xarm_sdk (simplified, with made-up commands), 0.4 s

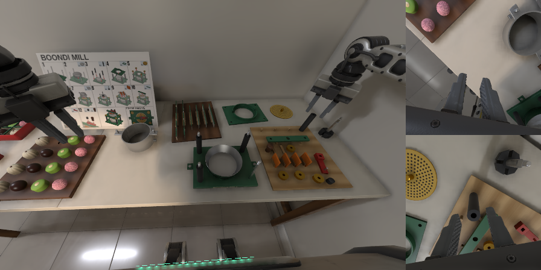R 502 -462 963, 0 0 -100, -75 -66 0, 38. L 341 290 1061, 0 0 -100, 57 -82 0, 22. Base. Camera 118 -4 1295, 66 -4 -75, -6 -100 0
right.set_servo_cartesian([501.7, -462.0, 963.0, -179.9, 0.1, -49.0])
right.set_gripper_position(294)
left.set_servo_cartesian([341.2, 289.8, 1061.3, 179.9, -0.2, 34.6])
left.set_gripper_position(169)
base.move(0.0, 0.0, 0.0)

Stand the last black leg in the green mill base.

right.set_servo_cartesian([501.6, -461.9, 920.0, -179.9, 0.1, -49.0])
left.set_servo_cartesian([341.4, 289.6, 1061.2, 179.9, -0.2, 34.6])
base.move(-0.1, 0.0, 0.0)
